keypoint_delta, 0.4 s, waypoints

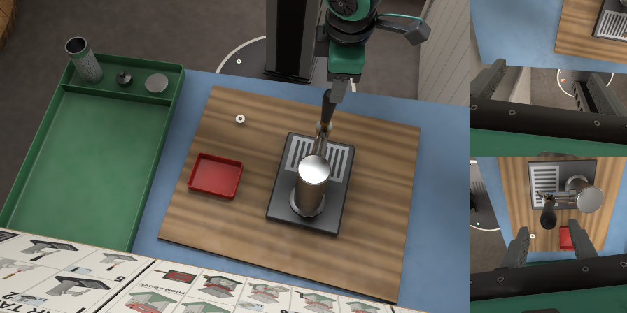R 130 632 447, 1 100 0, -13 0 -99, 52. L 390 566 423, 0 100 0, -95 0 30, 110. Camera 1785, -6 89 44, 100 6 0

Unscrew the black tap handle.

R499502499499500495499501507 L499500500500500500500500500
